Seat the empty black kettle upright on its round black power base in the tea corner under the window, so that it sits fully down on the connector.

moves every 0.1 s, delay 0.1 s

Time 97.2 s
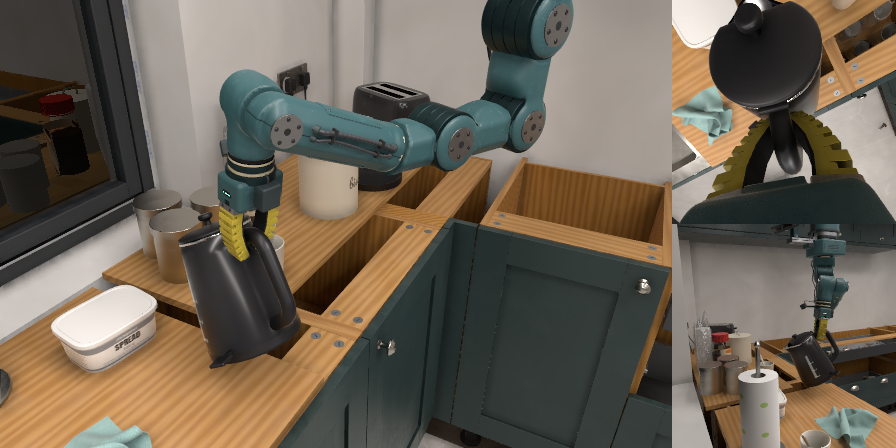C528 R466607436487599508570503572013e542574458

R535498551504495503500
R537498555504496503500
R537498555504497503500
R536497555504498503500
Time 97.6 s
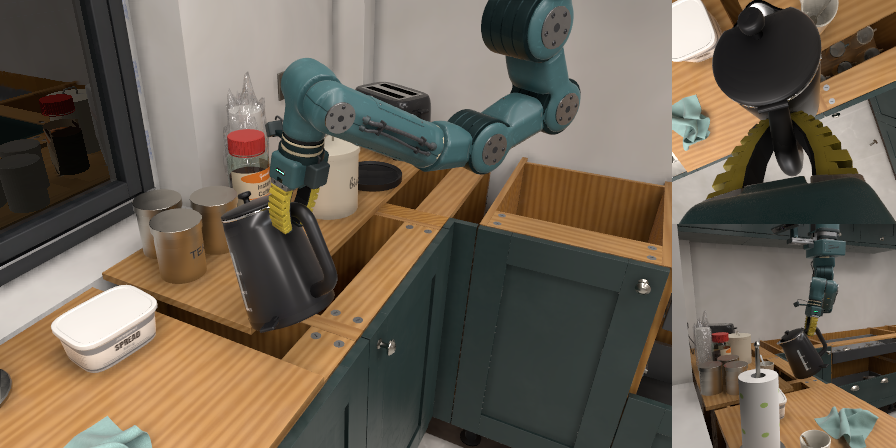C528 R482607458481598512565503576013e561580472

R535496556503499502500
R535496556503500502500
R535496556503501502500
R535496556503502501500
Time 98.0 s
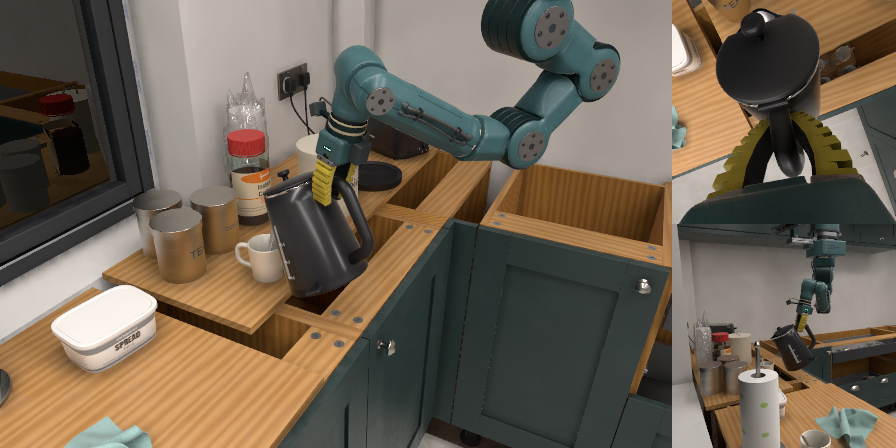C528 R498606481477596515563503578013e581581479

R534495556502503501500
R535494556502504500500
R537493556502505500500
R537493556502505500500
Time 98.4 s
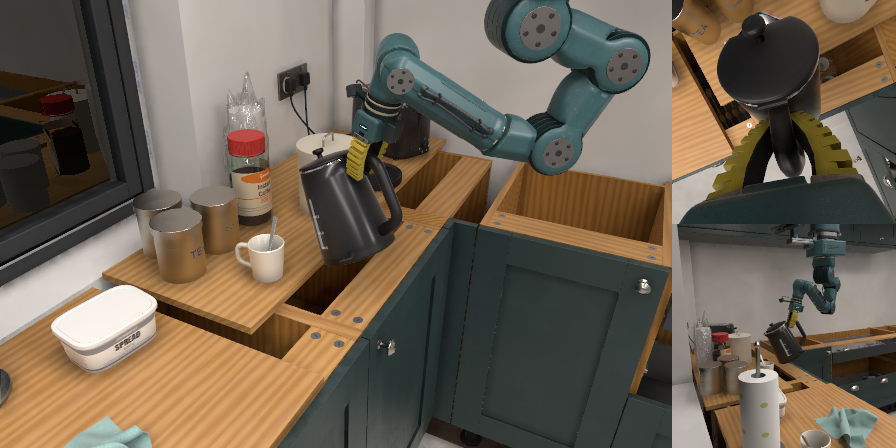C528 R513605505477596517566503575013e590584474

R537493556502506500500
R536492556502507500500
R536492556502507499500
R535493557502507499500
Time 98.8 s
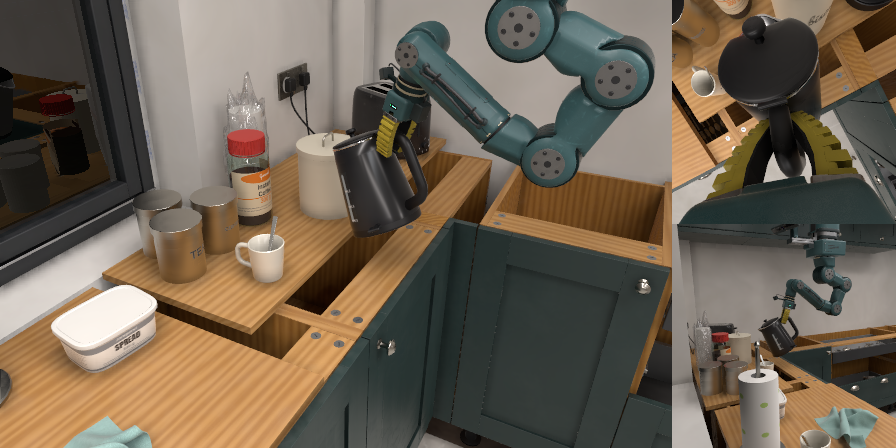C528 R530602528477595519572503569013e582585467

R535494557502507499500
R533494559502508500500
R532495560501509500500
R529496561501509499500
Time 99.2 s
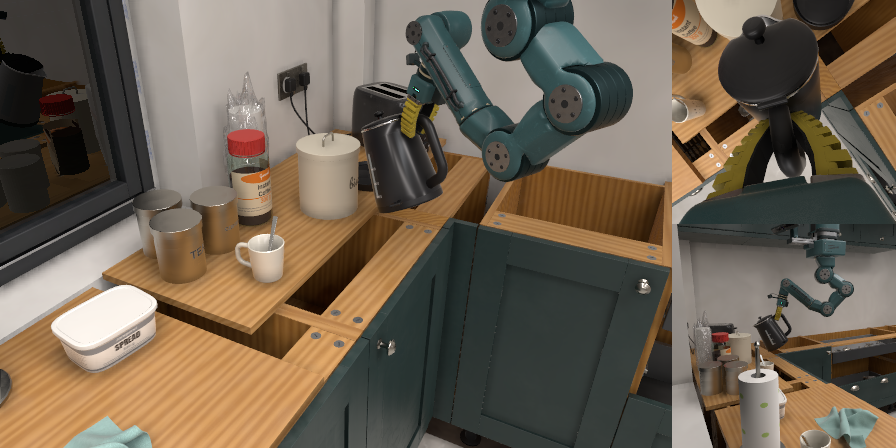C528 R545601552480596522579503561013e570584479

R526497562502509499500
R521498564502510500500
R516499566502511500500
R509500567502511500500
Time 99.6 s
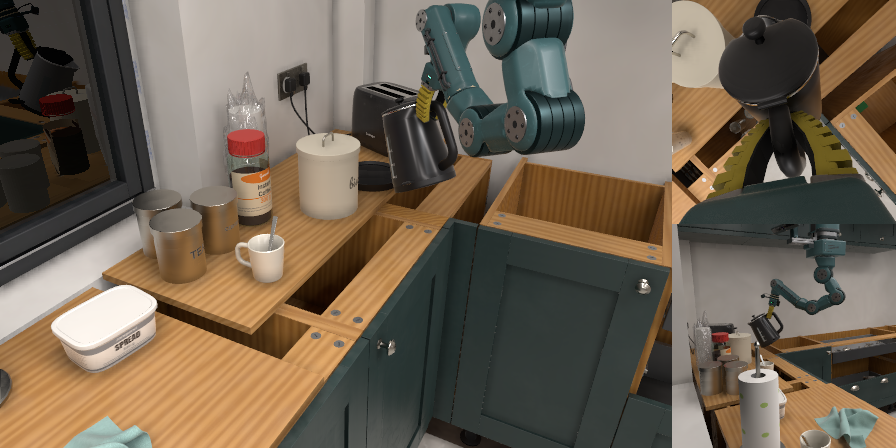C528 R556601578483596524586503550013e565580500

R501500567502511500500
R490501566501511500500
R479501564501512500500
R467500558502511500500
